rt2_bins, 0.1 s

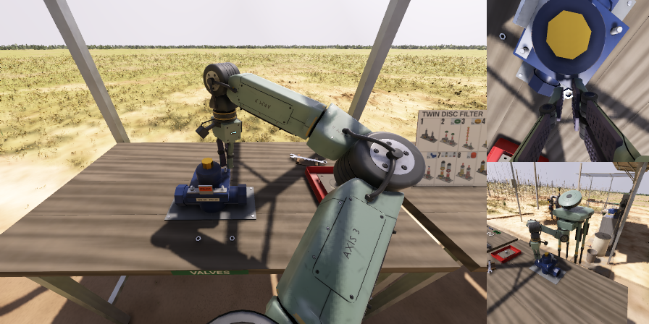R 679 45 155, -1 0 -100, 84 55 -1, 11. Base. Camera 244 0 464, 81 -1 -58, -1 -100 0

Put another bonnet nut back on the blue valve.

0 129 129 128 128 128 127 241 128 128 128
